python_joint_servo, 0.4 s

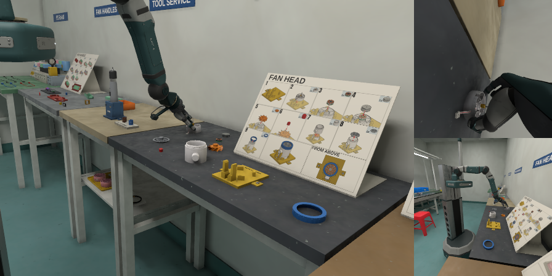R joints -37 79 81 -35 -58, 604 391 28, 68 -12 -72, 17 99 0, 37, tips 15 12 124, 15 83 125, 6 45 63. Torso joints 781. Base. Camera 321 -860 343, 26 93 -27, 97 -26 4
arm.servo_j([-0.654, 1.387, 1.408, -0.610, -1.014])
arm.gripper.move(0.037)
arm.move_thumb(0.015, 0.012, 0.124)
arm.move_index(0.015, 0.083, 0.125)
arm.move_middle(0.006, 0.045, 0.063)
torso.move(0.781)
base.move(0.000, 0.000, 0.000)

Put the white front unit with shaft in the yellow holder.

arm.gripper.move(0.042)
arm.move_thumb(0.015, 0.007, 0.124)
arm.move_index(0.015, 0.087, 0.125)
arm.move_middle(0.006, 0.044, 0.064)
